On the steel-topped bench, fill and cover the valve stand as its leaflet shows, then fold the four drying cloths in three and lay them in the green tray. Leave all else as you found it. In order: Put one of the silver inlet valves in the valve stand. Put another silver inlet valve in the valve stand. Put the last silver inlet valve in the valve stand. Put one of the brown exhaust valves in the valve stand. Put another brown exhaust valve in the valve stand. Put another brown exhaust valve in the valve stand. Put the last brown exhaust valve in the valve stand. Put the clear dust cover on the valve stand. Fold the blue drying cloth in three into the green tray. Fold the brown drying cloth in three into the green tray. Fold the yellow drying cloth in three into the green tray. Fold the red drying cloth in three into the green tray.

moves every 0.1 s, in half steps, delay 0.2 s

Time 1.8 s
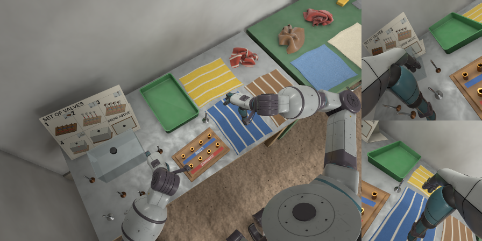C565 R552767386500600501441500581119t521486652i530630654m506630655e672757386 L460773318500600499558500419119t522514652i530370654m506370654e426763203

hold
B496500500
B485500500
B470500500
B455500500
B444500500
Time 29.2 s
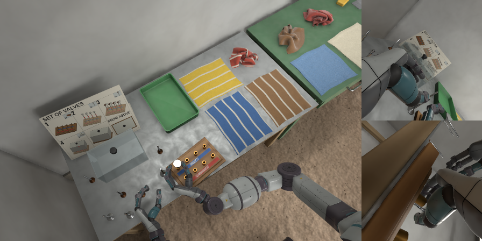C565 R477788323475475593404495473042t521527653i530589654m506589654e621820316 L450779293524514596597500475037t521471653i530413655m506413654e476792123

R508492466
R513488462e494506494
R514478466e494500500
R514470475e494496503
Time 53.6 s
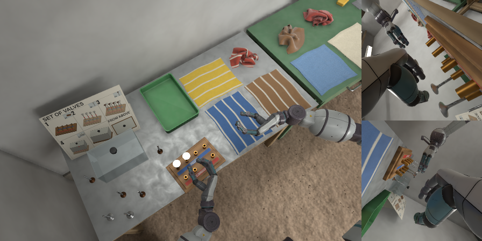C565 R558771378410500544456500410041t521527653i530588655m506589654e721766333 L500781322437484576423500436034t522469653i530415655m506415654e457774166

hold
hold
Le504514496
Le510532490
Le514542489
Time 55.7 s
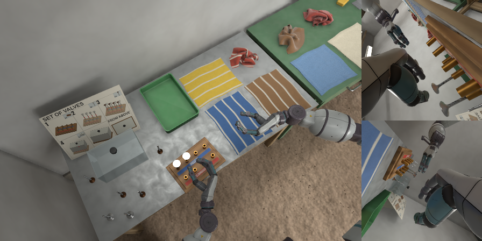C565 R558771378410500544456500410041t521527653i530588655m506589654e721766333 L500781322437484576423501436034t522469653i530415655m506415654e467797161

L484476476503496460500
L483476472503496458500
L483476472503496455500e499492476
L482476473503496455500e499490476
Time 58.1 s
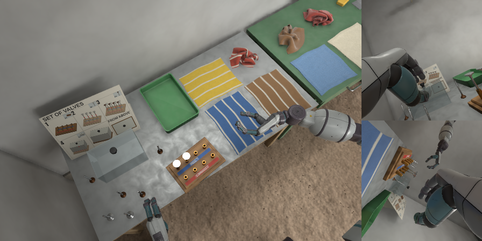C565 R558771378410500544456500410041t521527653i530588655m506589654e721766333 L453770275475557579535581452034t522469653i530415655m506415654e481782107

L458516469520490460500
L459516470518490459500
L456518470517490460500
L459516470517490460500
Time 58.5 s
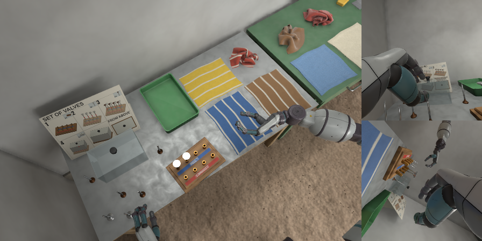C565 R558771378410500544456500410041t521527653i530588655m506589654e721766333 L445773269486552584559573466034t522469653i530415655m506415654e488793104

L459518470518490462500
L459518470518490462500
L459518470518492462500e524530496
L459518470517492460500e521524496
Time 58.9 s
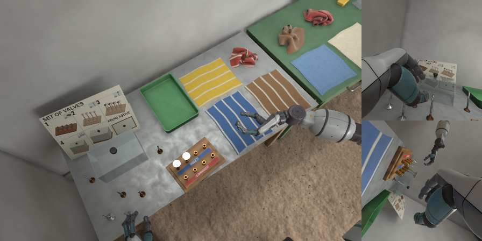C565 R558771378410500544456500410041t521527653i530588655m506589654e721766333 L437776263493543590579557478034t522469653i530415655m506415654e495801104

L460522472518490459500e524528499
L460530475520490460500e530542507
L460544475520488463500e537554514
L460562480521488465500
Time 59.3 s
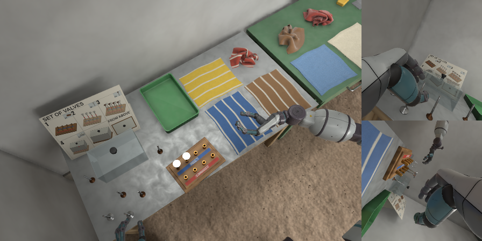C565 R558771378410500544456500410041t521527653i530588655m506589654e721766333 L429780257499532595593534490034t522469653i530415655m506415654e499806103

L460572483523488463500
L463576492523490466500
L469572500520490472500
L477562517514492480500
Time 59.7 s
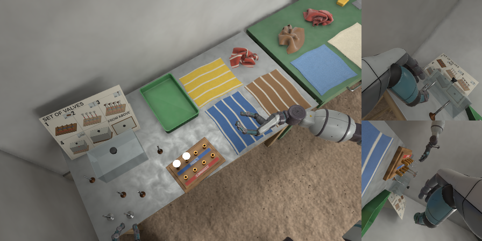C565 R558771378410500544456500410041t521527653i530588655m506589654e721766333 L421793254498518598599511500034t522469653i530415655m506415654e508820109

L486552531507494487500
L492534537503496494500
L496526535
L499518527e499514527
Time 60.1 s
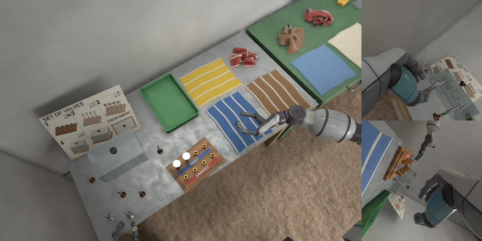C565 R558771378410500544456500410041t521527653i530588655m506589654e721766333 L418803259495511599600500505034t522469653i530415655m506415654e512830119

L499514518
L500508511
hold
hold
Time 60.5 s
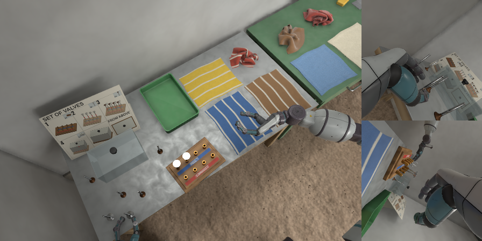C565 R558771378410500544456500410041t521527653i530588655m506589654e721766333 L417806264495511599600500505034t522469653i530415655m506415654e512832123

hold
L499500501t500498500i500503500m500503500
L499500507t500496500i500504500m500504500
L499500510
L499500513t500495499i500503499m500501499
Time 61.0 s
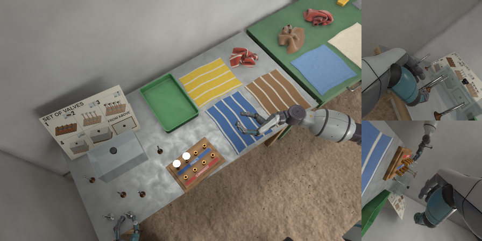C565 R558771378410500544456500410041t521527653i530588655m506589654e721766333 L417806264495511599600500505030t522468653i530418655m506417654e512833124

L499500510t500501500i500501500m500501500
L499500510t499500500i500501500
L499502507t500494499i500505499m500502500
L500502506t501486497i500510498m500504499
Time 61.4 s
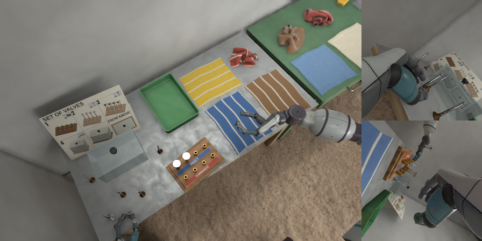C565 R558771378410500544456500410041t521527653i530588655m506589654e721766333 L417806266495511599600500505026t522465653i530420655m506419654e512834126

L500502503t500501500i500499500m500499500
Lt500505501i500495501m500499500
Lt499506502i500497501m500500501
Lt500499501i500503500m500504500
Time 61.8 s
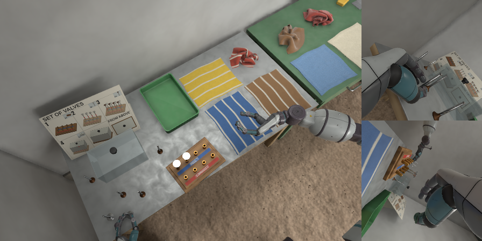C565 R558771378410500544456500410041t521527653i530588655m506589654e721766333 L417806267495511599600500505020t522461652i530422654m506420654e511834127

Li500504500
Lt500495500i500504500m500505500
Lt500496500i500503500m500504500
Lt500496500i500504500m500504500
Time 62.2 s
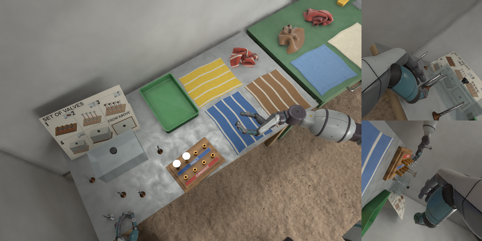C565 R558771378410500544456500410041t521527653i530588655m506589654e721766333 L417806267495511599600500505016t522461653i530425654m506424654e511834127

Lt500496500i500504500m500504500
Lt500496500i500504500m500504500
Lt500496500i500504500m500504500
Lt500501500i500502500m500504500
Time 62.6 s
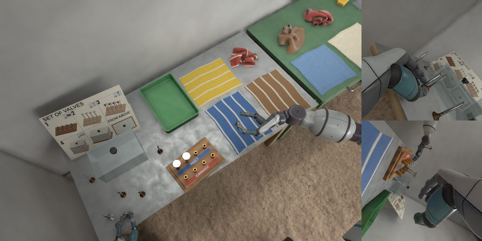C565 R558771378410500544456500410041t521527653i530588655m506589654e721766333 L417806267495511599600500505006t522456653i530429654m506429654e511834127

Li500499500m500505500
Lt500494499i500503499m500501500
Lt501484495i499509497m500502498
Lt502476492i499514495m500504497
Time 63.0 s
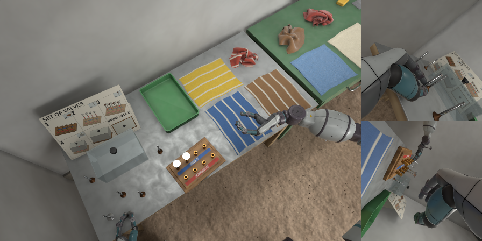C565 R558771378410500544456500410041t521527653i530588655m506589654e721766333 L417806267495511599600500505005t522457653i530430654m506432655e511834127

Lt502477491i499514494m501506496
Li500515494m501507497
hold
hold
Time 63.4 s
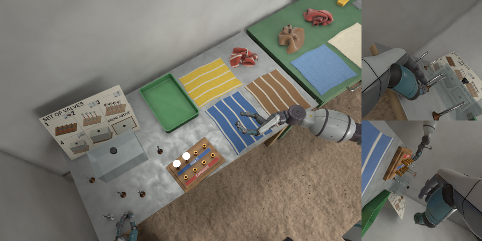C565 R558771378410500544456500410041t521527653i530588655m506589654e721766333 L417806267495511599600500505000t521452652i529432654m506432653e511834127

Li499515494
Lt502487495i499510496m500502499
Lt503485494i499512495
Lt500505502i500500501m499499502
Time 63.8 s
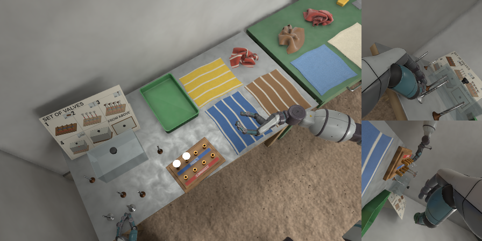C565 R558771378410500544456500410041t521527653i530588655m506589654e721766333 L417806267495511599600500505000t521447651i530435653m506436652e511834127

Lt500503502i500501501
Lt500502502
Lt501499501m500500501
Lt502495498i500505498m500502499
